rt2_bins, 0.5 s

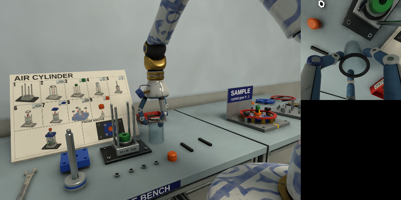R 514 27 932, 0 0 -100, 100 -10 0, 51, tips 0 -25 145, 33 18 146, -33 18 146. Base. Camera 25 334 1126, 85 -49 -20, -51 -86 -4

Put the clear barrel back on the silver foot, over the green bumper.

0 128 128 187 128 128 128 190 128 128 128 128 128 128 128 128 128 128 128 128
